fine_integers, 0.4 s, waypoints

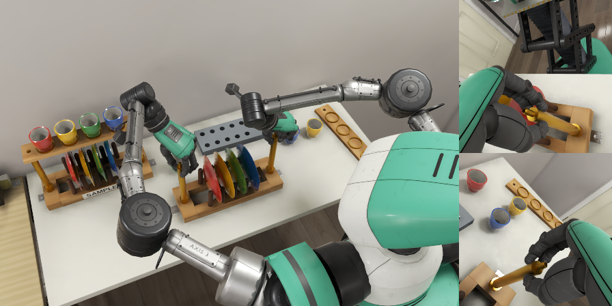R 478 18 1028, 1 0 -100, 24 -97 0, 10, tips 14 35 124, 24 61 125, 6 60 125, -10 43 56, -22 42 51. L 481 288 1026, 0 0 -100, 77 64 0, 10, tips 15 -36 123, 25 -60 126, 6 -60 126, -10 -43 56, -22 -42 51. Base. Camera -158 435 1946, 55 -25 -80, -39 -92 2
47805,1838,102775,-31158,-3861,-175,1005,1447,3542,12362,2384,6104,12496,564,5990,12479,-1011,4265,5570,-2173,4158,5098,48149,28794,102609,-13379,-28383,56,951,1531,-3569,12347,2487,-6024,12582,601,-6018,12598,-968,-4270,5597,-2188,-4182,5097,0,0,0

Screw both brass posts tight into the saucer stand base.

47787,1850,102870,-29235,-11480,-18,1253,1462,3431,12370,2381,6211,12501,554,6190,12482,-1045,4214,5611,-2102,4077,5187,48132,28862,102673,-5828,-30749,26,1180,1528,-3470,12344,2487,-6136,12588,608,-6141,12602,-978,-4293,5588,-2148,-4162,5137,10,-15,-3
